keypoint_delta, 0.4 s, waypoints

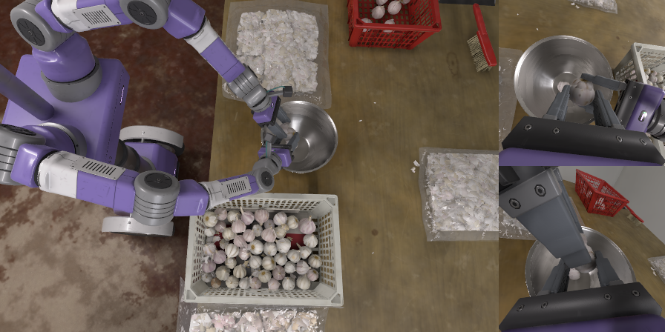R 135 970 385, 46 44 77, 85 -48 -23, 48. L 117 934 403, 57 77 -27, -25 -15 -96, 45. Camera 1133, 1 96 28, 100 -1 0

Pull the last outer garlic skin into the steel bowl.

R500500500504497499496502501 L516500526501501505498499496
